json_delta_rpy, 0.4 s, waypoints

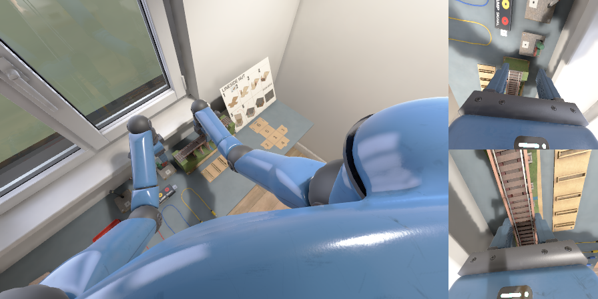R 620 -114 129, 0 0 -100, -92 -39 0, 47. L 541 120 213, 1 0 -100, 92 39 0, 58. Base. Camera 92 -24 919, 45 -18 -87, -36 -93 0

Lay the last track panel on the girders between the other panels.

{"right": {"position": {"x": 0.2, "y": 0.1, "z": -0.4}, "rotation": {"roll": 0.1, "pitch": 0.0, "yaw": 0.0}, "grip": 0.62}, "left": {"position": {"x": -0.1, "y": 0.1, "z": 0.1}, "rotation": {"roll": 0.0, "pitch": 0.0, "yaw": -0.1}}, "base": {"forward": 0.0, "left": -0.1, "turn_left": 0.0}}
